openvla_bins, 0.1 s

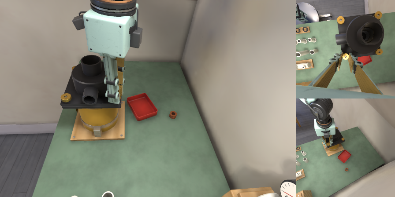R -98 -18 511, -12 69 71, 17 -69 70, 26. Camera 581, 9 -71 -70

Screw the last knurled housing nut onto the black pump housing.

128 128 128 124 149 150 0
